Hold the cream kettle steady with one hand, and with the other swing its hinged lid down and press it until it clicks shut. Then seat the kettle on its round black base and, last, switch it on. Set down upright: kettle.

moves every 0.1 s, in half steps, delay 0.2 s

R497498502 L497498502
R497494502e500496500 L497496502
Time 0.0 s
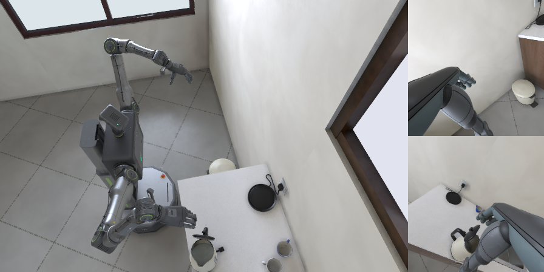C556 R453830351500600500600500508114t518487647i525624648m505625649r485625645l467623622e369834331 L443863602500600500400500492114t518513647i525376648m505376649r485375645l467377622e338808633

R496486500e500488500 L497486502e502486499
R496472500e502476499 L498472501e502472499
R498456501e493452504 L498456501e501456497
R498442501e481426511 L498442501e499444494
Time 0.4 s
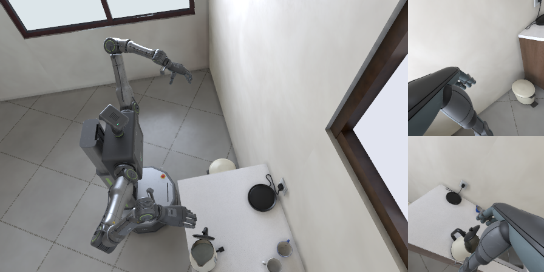C556 R453829352500600500600500508114t518487647i525624648m505625649r485625645l467623622e369834331 L443862602500600500400500492114t518513647i525376648m505376649r485375645l467377622e338807633

R497432502e473408521 L497434502e499438491
R497434502e480420514 L497438502e499438494
R497436502e487428510 L497440502e500440496
R498440501e496438505 L498442501e501442497
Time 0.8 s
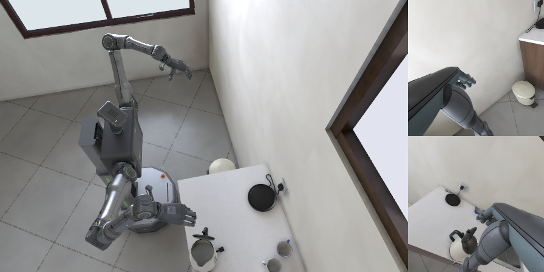C556 R453820351499600500600501508114t518487647i525624648m505625649r485625645l467623622e367823333 L444852602500600500400500492114t518513647i525376648m505376649r485375645l467377622e337799632

R498442501e498442501 L498442501e501444497
R497444502e500446500 L498444501e500444500
R497448502e506454494 L496448500e501448502
R497446502e502448499 L497446502e500446500
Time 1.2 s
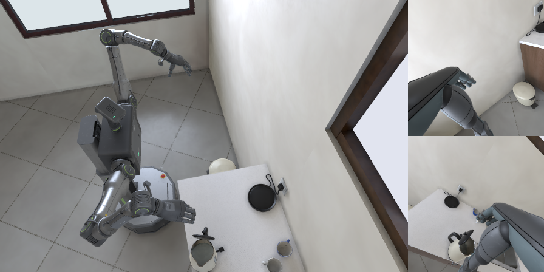C556 R453810351500600500600500508114t518487647i525624648m505625649r485625645l467623622e365811335 L444843602500600500400500492114t518513647i525376648m505376649r485375645l467377622e337789631

R497446502e502450499 L497448502e502446499
R497444502e500446500 L497446502e502446499
R497444502e502448499 L497448502e502446499
R497444502e500446500 L497446502e502444499
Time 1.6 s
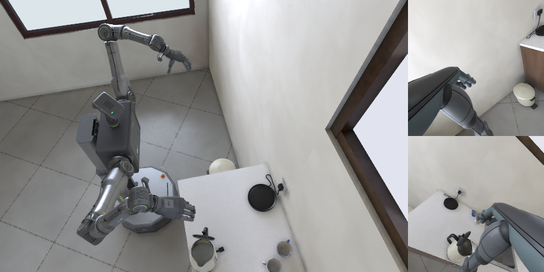C556 R453801351500600500600500508114t518487647i525624648m505625649r485625645l467623622e365803334 L444834602500600500400500492114t518513647i525376648m505376649r485375645l467377622e337780632

R498448501e508456493 L498450501e503446501
R498458501e532486479 L498458501e504452507
R498474501e530500480 L498474501
Re521504488
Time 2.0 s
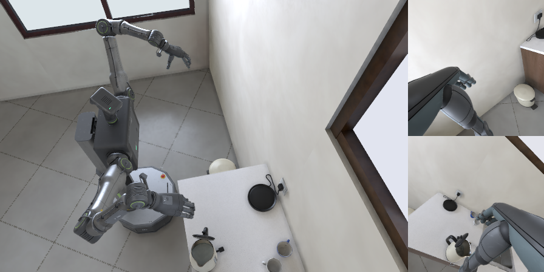C556 R453792352500600500600500508114t518487647i525624648m505625649r485625645l467623622e366794334 L443825602500600500400500492114t518513647i525376648m505376649r485375645l467377622e337771632

hold
hold
R492496502
hold
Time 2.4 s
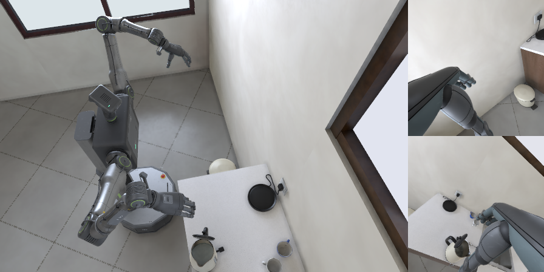C556 R454790351500600500600500508114t518487647i525624648m505625649r485625645l467623622e370795331 L444823602500600500400500492114t518513647i525376648m505376649r485375645l467377622e338767633

hold
Ri500501500
Rt500495498i500507497m500503498r500501500
Rt500485493i500516492m500512493r500507496l500503498 L496498500
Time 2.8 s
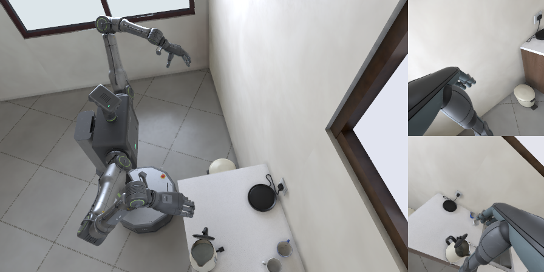C556 R453790352500600500600500508114t518487647i525624648m505625649r485625645l467623622e370795331 L444823602500600500400500492114t518513647i525376648m505376649r485375645l467377622e338767633

Rt499477486i500525483m500521486r500518489l500508494
Rt500476483i500525481m500521484r500520485l498518486
Rt499484486i500516485m500518484r500520484l497521482
Rt501493492i500508490r500510490l496520480
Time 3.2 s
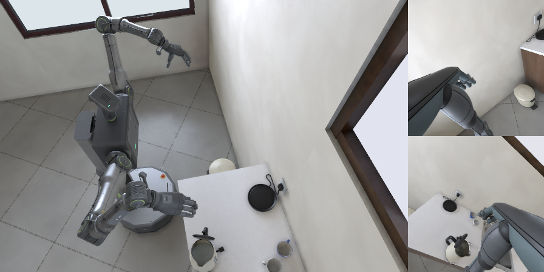C556 R453790352500600500600500508114t518473641i525638642m505636642r485633640l467625621e370795331 L444823602500600500400500492114t518513647i525376648m505376649r485375645l467377622e338767633

Rt500497496r500509492
hold
Rr500503497
Lt501500500i500499500
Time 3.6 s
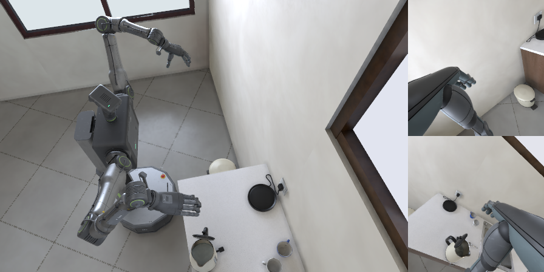C556 R453790352500600500600500508114t518457626i525654625m505654626r485654623l463648600e370795331 L444823602500600500400500492114t518513647i525376648m505376649r485375645l467377622e338767633

Lt524485503i501492497m500495500r500499500
Lt559451494i503474486m500483497r499489497l499497498
Lt569416472i505465478m500466491r498481493l494490493
Lt539398449i506461468m500456481r495464480l489481485
Lt494412448i504473476m501463477l488480482
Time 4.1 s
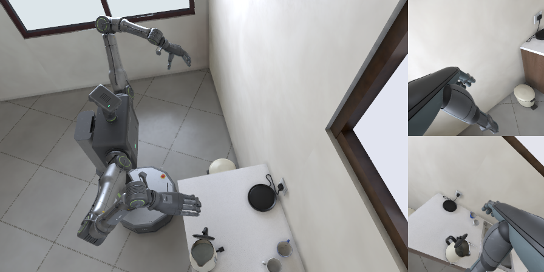C556 R453790352500600500600500508114t518456626i525654625m505654626r485655621l463649599e370795331 L443823602500600500400500492111t546496650i526367645m505369649r485372644l466377622e338767633

Lt476447468i502487487l492488488
Lt481478487i500500499m500492491r499494495
Lt493498502i501504504m500511509r500501501
Lt493509513i502516514m500570528r502538519l500510507
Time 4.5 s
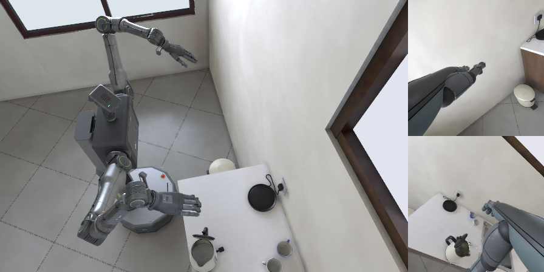C556 R453790351500600500600500508114t518456626i525654625m505654626r485655621l463649599e370795331 L444823602500600500400500492045t583391596i531331618m505323628r480337626l456359608e338767633

Lt485518519i504520515m501621497r506599508l508556516
Lt474522517i503521514m501611445r508614457l517591487
Lt475515508i502516508m497558428r506574427l517578450
Lr502521442l515534443
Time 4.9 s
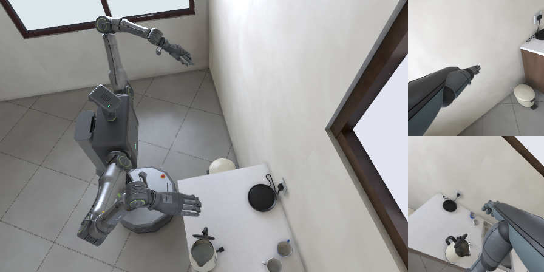C556 R453790352500600500600500508114t518456626i525654625m505654626r485655621l463649599e370795331 L443823602500600500400500492000t564389604i533350635m509394650r483382644l457378622e338767633

Lt495504500i500503501m501501490l505505469
Lt499504501i500499499m500500496r500500497l501500491
R498500501500502500500t500502501i500498502m500498502r500498502l501497503 L498500504499502498500t500502501i500498498r500499498
R506508503499508498500t500506504i500494506m500495506r500495506l502495507 L501506502495508496500t499501500l500500498
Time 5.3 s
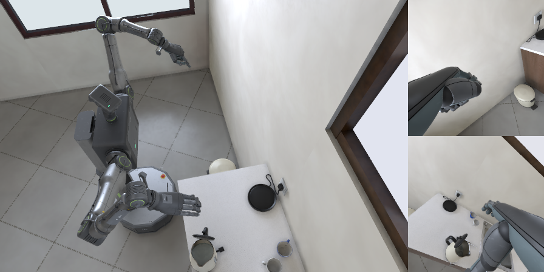C556 R453790352500600500600500508114t518456626i525654625m505654626r485655621l463649599e370795331 L443823602500600500400500492000t540404612i534370646m506452579r488456573l474456572e338767633

R516516504497514499500t500508508i500491508m500492508r500492508l503492508e508510498 L504512500491514493500t499501500l500500498
R520522507496516498500t500511509i500490509m500490509r500490509l502495505e513512495 L506518499491518493500l500500498
R522522506497516499500t501508507i500499501m500499500r500494505l501498502e510510497 L508518498491518493500l500499498
R519520505498514497500t501508505i500496502m500497501r500495504l500498503e518516494 L505516497491516493500
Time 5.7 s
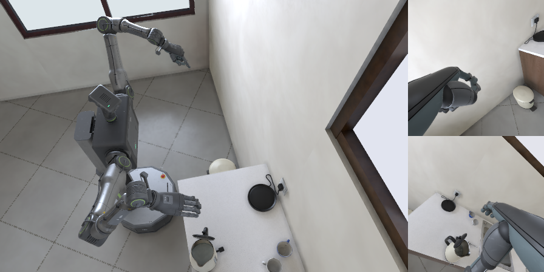C556 R454791351500600500600500506114t518460628i525650629m505651630r485652625l465644605e371796331 L444823601501600499400501494000t539406612i534373647m506452577r488455570l474456567e338772637

R518520503498514497500t500496498i500499501m500498502r500499501l500501499e518516494 L504514495491516493500
R515520502498514497500t499498499i500497503m500496504r500497502l500498502e514512496 L503514494491516493500
R515520502499514498500t499499500i500498503m500496504r500498502e508506498 L506514494493516492500e555618574
R518524503496516498500t500503501i500497503e510506497 L511516491493518492500e568622567
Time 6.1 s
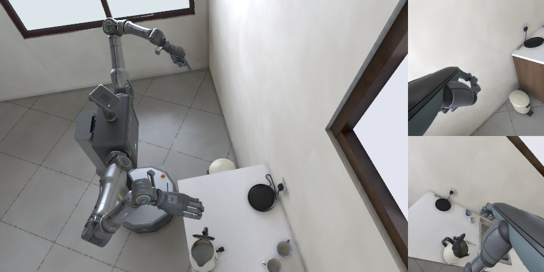C556 R459795352501600498600499495114t518470637i525643635m505644635r485643633l466640610e373798330 L446827600505600493400505505000t539407613i534374648m506452577r488455570l474455565e342784647

R528534504495522496500t500503501e519516493 L520522486490524492500e566604552
R538546505496530493500t500502501i500497502m500498501e532528491 L527528479490528492500e572606543
R541554503498534492500i500499500m500499500e540536488 L535530472489532490500
R539556500497534490500e530528492 L536526467489532490500
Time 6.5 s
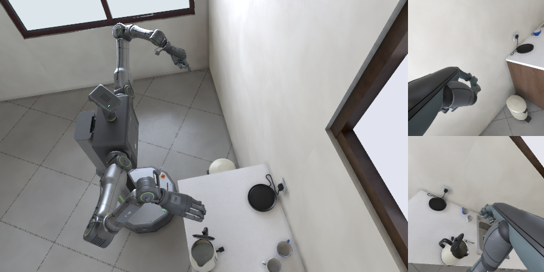C556 R462799352502600496599497486114t518471637i525641638m505641639r485641635l466638611e375799329 L448829598508599488402510515000t539407613i534374648m506452576r488455570l474455565e351803658

R533552501497530490500m500501500e503504498 L538524466490528492500
R526548501497528490500e481480507 L538520466492526495500
R522546501497526490500e482480506 L537518464494524494500
R521546499498526489500e495494503 L537516464494522494500
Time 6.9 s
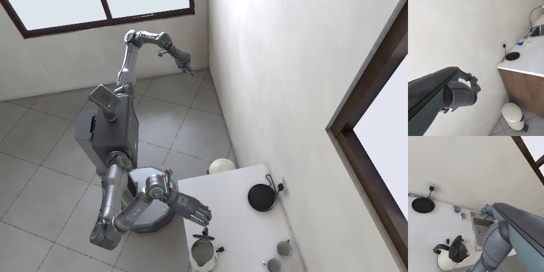C556 R470809353506600494594493467114t518471638i525639638m505640639r485641635l466638611e379803328 L455834593511597480407517532000t539407613i534374648m506452576r488455570l474455565e366822664

R522552498497526488500e503502501 L541518459494522494500
R523560496498528485500e504504500 L544518453495524496500
R522564494497532483500e501504502 L547518446497524495500
R518568492499534482500e496490505 L550518443497526495500
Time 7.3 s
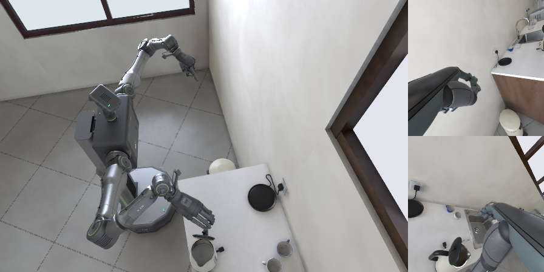C556 R475817353510599491587487453114t518471638i525640638m505641639r485641635l466638611e377801329 L462837587511596475412521543000t539407613i534374648m506452576r488455570l474455565e385840662

R514578489498536480500e510518497 L553520436498526497500
R509588488497538476500e529558483 L558520429498528497500
R505596485498540473500e539588475 L560522420500528496500
R498600480499540470500 L563520414500528496500
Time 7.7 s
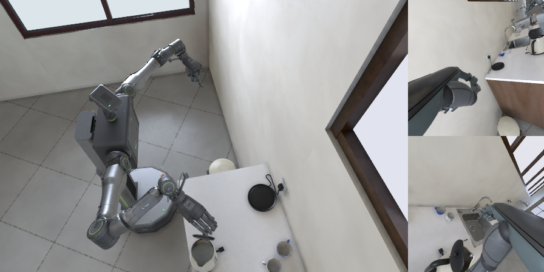C556 R479828351518598487575478437114t518471638i525640638m505641639r485641635l466638611e378801329 L471841578509595472420524555000t539407613i534374648m506452576r488455570l474455565e406856653

R490600476501540469500 L564520411500528496500
R479598476501538469500 L559520412500528496500
R471596475501536467500 L555520412501526495500
R468596473503534466500 L553520413502524496500
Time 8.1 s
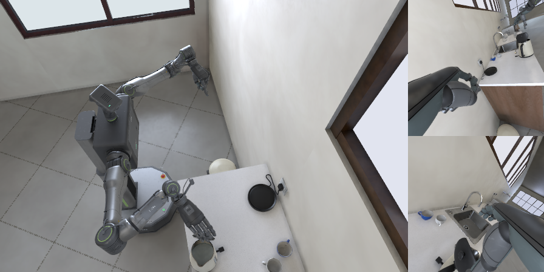C556 R481845348530593481554467423114t518471638i525640638m505641639r485641635l466638611e383813325 L481844564506595470431525567000t539407613i534374648m506452576r488455570l474455565e428868635

R464596470504534463500 L554518407502524496500
R461600465507534461500 L556520402502524496500
R459604462510532457500 L553520401504524495500
R457608458511530452500 L550520403504522495500
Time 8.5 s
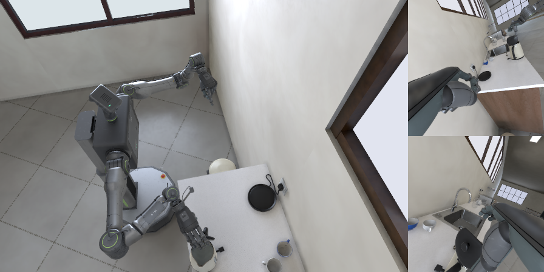C556 R478861344543586474530459414114t518471638i525640638m505641639r485641635l466638611e383826322 L491848549503595470442526577000t539407613i534374648m506452576r488455570l474455565e443875614

R452608459511526447500 L541518416504520495500
R450608462512520442500 L530512433502516496500
R446602472510516438500 L519508454
R441588486509510437500 L509504476
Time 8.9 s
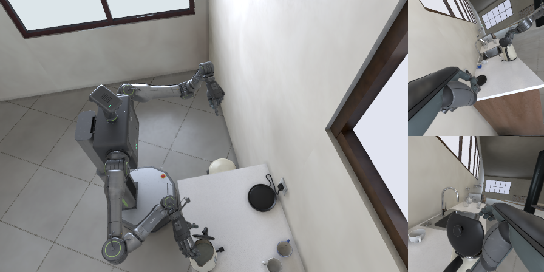C556 R473879337560574470503460408114t518471638i525640638m505641639r485641635l466638611e376847320 L500852532500596472453525585000t539407613i534374648m506452576r488455570l474455565e452877593

R437572500508506435500 L502500492499502498500
R439552511509504437500
R445536516511506440500
R463522512514506452500
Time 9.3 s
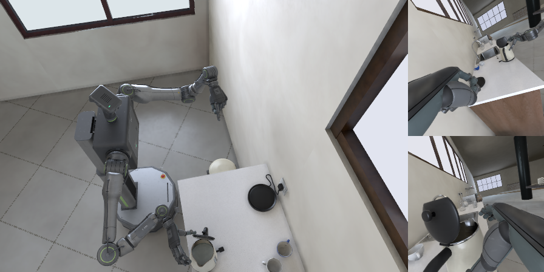C556 R466893333578554469486468407114t518471638i525640638m505641639r485641635l466638611e359876324 L503853526500596473457525587000t539407613i534374648m506452576r488455570l474455565e455877586

R482512508516506468500
R495504503512504481500
hold
hold
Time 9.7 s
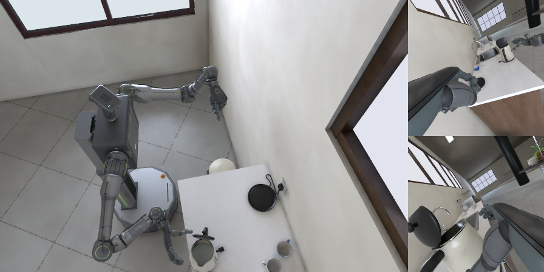C556 R458898335591529469474480405114t518471638i525640638m505641639r485641635l466638611e346894333 L503853526500596472458525587000t539407613i534374648m506452576r488455570l474455565e455877586

hold
hold
hold
hold
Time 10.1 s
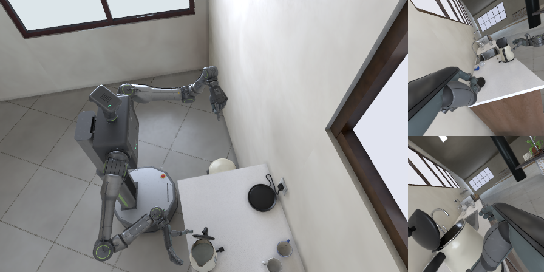C556 R458898335592525469472486405114t518471638i525640638m505641639r485641635l466638611e346895334 L503853526500596472458525587000t539407613i534374648m506452576r488455570l474455565e455877586

R498496504 L496498505
L494498506
hold
R497496502
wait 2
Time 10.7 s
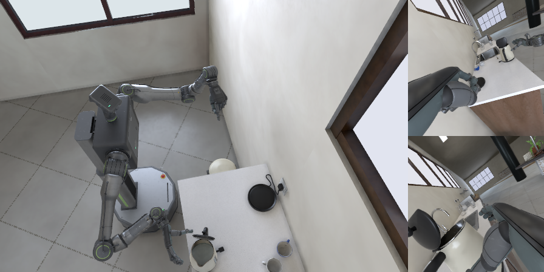C556 R458898335592525469472486405114t518471638i525640638m505641639r485641635l466638611e346895334 L503853526500596472458525587000t539407613i534374648m506452576r488455570l474455565e454877587

R510496497
R523496491500498500500
R545496485
R559498481
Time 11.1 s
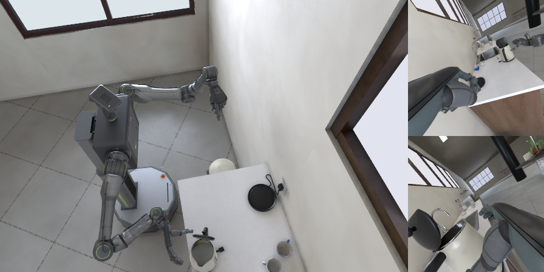C556 R459898335592525469472486405114t518471638i525640638m505641639r485641635l466638611e346895334 L503853526500596472458525587000t539407613i534374648m506452576r488455570l474455565e454878587

R566498477
R567498479
R557496482
R547496486
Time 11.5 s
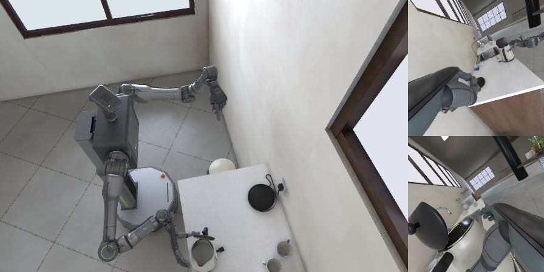C556 R469898331592525470473486405114t518471638i525640638m505641639r485641635l466638611e353896333 L503853526500596472458525587000t539407613i534374648m506452576r488455570l474455565e454877587

R535496489
R528498493
R519496496
hold
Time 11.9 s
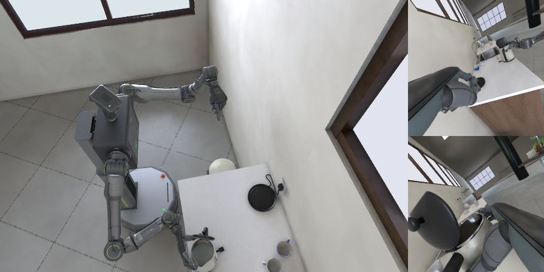C556 R477898328592525470473486405114t518471638i525640638m505641639r485641635l466638611e360898334 L503853526500596472458525587000t539407613i534374648m506452576r488455570l474455565e454877587

hold
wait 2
Rt500503502i500498502m500496503r500496503l500497502
Rt500505503i500496503m500494504r500494504l500496504
Ri500496503r500494504
